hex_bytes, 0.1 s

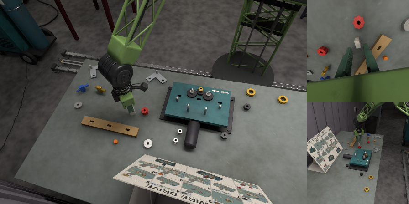R -170 737 447, 0 100 -1, 38 -1 -93, 30. Base. Camera 1648, -8 84 54, 100 10 0

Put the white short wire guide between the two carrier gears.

80B80485881B808837B5F800800800
